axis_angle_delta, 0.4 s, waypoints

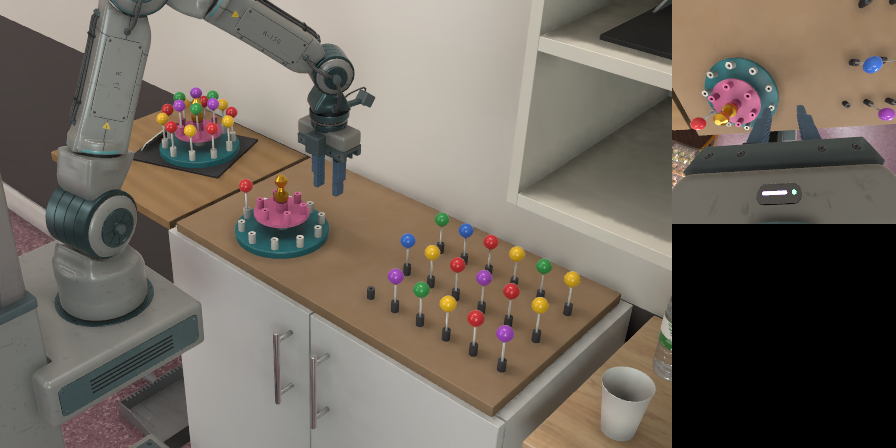R 457 -145 168, 1 1 -100, 2 -100 -1, 36. Base. Camera -565 -1136 976, 61 58 -53, 69 -72 1

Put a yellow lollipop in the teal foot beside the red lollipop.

position: 3.4 -14.5 -1.8; rotation: -0.98 0.19 0.01 0.8
